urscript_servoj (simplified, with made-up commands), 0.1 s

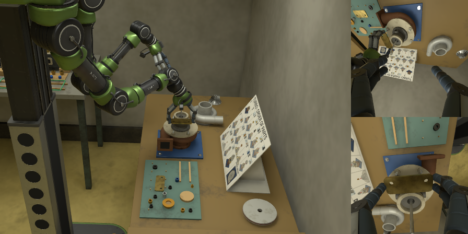R joints -52 27 64 -33 -67 -122, 489 215 180, 0 1 -100, -100 -1 0, 95, tips 0 -58 145, 12 55 146, -12 54 147. L joints 39 -11 138 0 -85 -126, 411 399 355, 51 -25 -82, 19 97 -18, 92, tips 0 56 145, 12 -54 147, -12 -54 147. Torso joints 816. Base. Camera 423 -1363 1184, 2 85 -53, 100 0 4
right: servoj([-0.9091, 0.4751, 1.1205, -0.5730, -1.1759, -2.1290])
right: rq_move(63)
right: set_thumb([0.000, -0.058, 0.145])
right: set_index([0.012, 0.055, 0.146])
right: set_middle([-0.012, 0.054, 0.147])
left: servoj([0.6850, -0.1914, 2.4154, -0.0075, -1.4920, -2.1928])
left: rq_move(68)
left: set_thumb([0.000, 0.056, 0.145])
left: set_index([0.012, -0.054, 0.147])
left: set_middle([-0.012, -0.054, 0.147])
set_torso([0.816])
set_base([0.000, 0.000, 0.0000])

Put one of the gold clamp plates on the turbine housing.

right: servoj([-0.9104, 0.4776, 1.0424, -0.5917, -1.1028, -2.0858])
right: rq_move(93)
right: set_thumb([0.000, -0.045, 0.146])
right: set_index([0.012, 0.045, 0.147])
right: set_middle([-0.012, 0.044, 0.147])
set_base([0.000, 0.000, -0.0001])
